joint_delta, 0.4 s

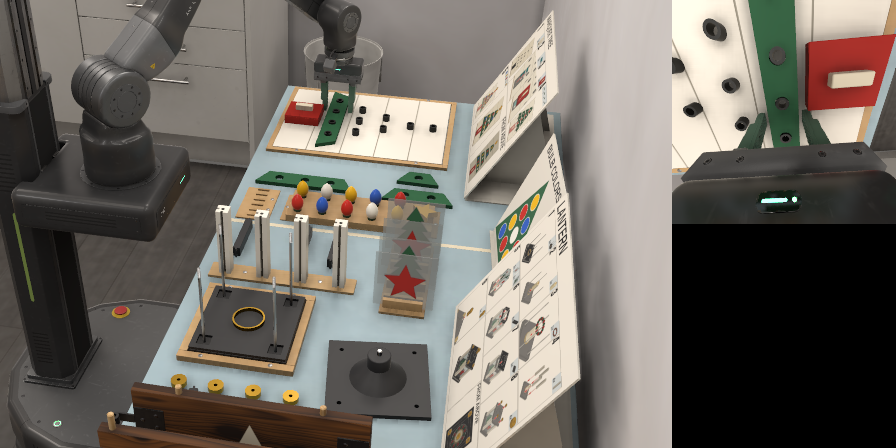R joints -52 52 77 1 50 142, 451 401 21, 0 1 -100, -100 0 0, 51. Torso joints 433. Base. Camera 760 -1529 1041, -13 81 -57, 98 17 2

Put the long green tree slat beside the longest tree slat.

R511453520501529438497 B500500500
